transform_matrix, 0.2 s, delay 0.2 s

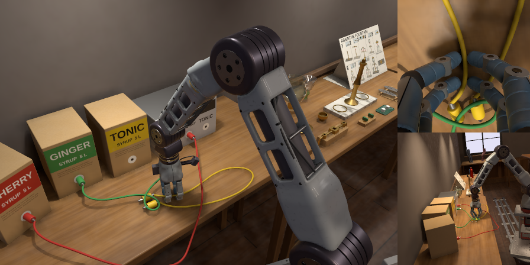R 516 -440 896, 0 0 -100, 1 100 0, 6, tips 18 -10 147, 18 12 147, -18 12 147, -18 -12 147. Base. Camera 659 304 1682, -24 -77 -58, -95 30 0
matrix: -1.000 0.008 0.002 0.516 0.008 1.000 0.001 -0.440 -0.002 0.001 -1.000 0.896; gripper: 0.006; thumb: 0.018 -0.010 0.147; index: 0.018 0.012 0.147; middle: -0.018 0.012 0.147; ring: -0.018 -0.012 0.147
base: 0.000 0.000 0.000

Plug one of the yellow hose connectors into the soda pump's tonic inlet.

matrix: -1.000 0.008 0.002 0.510 0.008 1.000 0.001 -0.442 -0.002 0.001 -1.000 0.897; gripper: 0.000; thumb: 0.018 -0.001 0.147; index: 0.018 0.005 0.146; middle: -0.018 0.003 0.146; ring: -0.018 -0.004 0.146
